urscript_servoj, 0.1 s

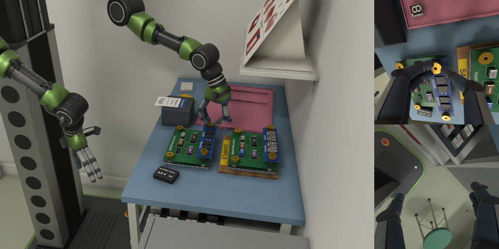R joints 1 -37 91 19 -71 31, 147 -205 783, 26 -13 -96, 70 -65 28, 126, tips 0 -75 146, 12 74 147, -12 74 147. L joints -25 14 65 -6 -48 -170, 527 22 877, -15 5 -99, 95 -28 -16, 13, tips 0 17 145, 12 -14 145, -12 -13 146. Torso joints 827. Base. Camera 600 -1062 1503, -13 85 -51, 99 15 2
servoj([0.0145, -0.6488, 1.5928, 0.3396, -1.2400, 0.5357]) # right
rq_move(0) # right
set_thumb([0.000, -0.075, 0.146]) # right
set_index([0.012, 0.074, 0.147]) # right
set_middle([-0.012, 0.074, 0.147]) # right
servoj([-0.4298, 0.2400, 1.1303, -0.0974, -0.8349, -2.9584]) # left
rq_move(228) # left
set_thumb([0.000, 0.017, 0.145]) # left
set_index([0.012, -0.014, 0.145]) # left
set_middle([-0.012, -0.013, 0.146]) # left
set_torso([0.827])
set_base([0.000, 0.000, 0.0000])

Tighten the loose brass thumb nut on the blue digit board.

servoj([-0.4435, 0.2439, 1.1218, -0.2289, -0.8634, -2.6983]) # left
rq_move(217) # left
set_thumb([0.000, 0.020, 0.145]) # left
set_index([0.012, -0.017, 0.146]) # left
set_middle([-0.012, -0.017, 0.146]) # left
set_base([0.000, 0.000, -0.0001])
